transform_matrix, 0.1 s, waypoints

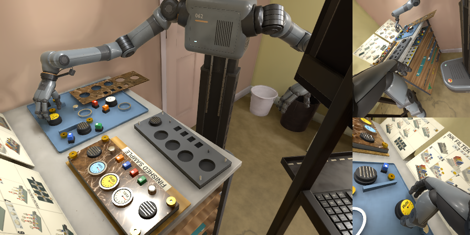R 622 -535 942, 0 0 -100, 99 17 0, 63, tips 17 7 124, 27 86 125, 6 87 124, -13 40 67. L 201 400 1002, 0 0 -100, -50 87 0, 96, tips 17 13 122, 29 -106 123, 6 -107 125, -18 -107 121. Base. Camera 1136 294 1533, -73 -33 -60, -43 90 1
right matrix: -0.172 0.985 -0.001 0.622 0.985 0.172 -0.003 -0.535 -0.003 -0.002 -1.000 0.942; gripper: 0.063; thumb: 0.017 0.007 0.124; index: 0.027 0.086 0.125; middle: 0.006 0.087 0.124; ring: -0.013 0.040 0.067
left matrix: -0.867 -0.499 -0.001 0.201 -0.499 0.867 0.004 0.400 -0.001 0.004 -1.000 1.002; gripper: 0.096; thumb: 0.017 0.013 0.122; index: 0.029 -0.106 0.123; middle: 0.006 -0.107 0.125; ring: -0.018 -0.107 0.121
base: 0.000 0.000 0.000

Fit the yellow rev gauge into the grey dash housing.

right matrix: -0.174 0.985 0.001 0.622 0.985 0.174 -0.004 -0.536 -0.004 0.000 -1.000 0.936; thumb: 0.017 0.007 0.123; index: 0.027 0.086 0.124
left matrix: -0.864 -0.504 -0.003 0.202 -0.504 0.864 0.001 0.400 0.002 0.002 -1.000 1.002
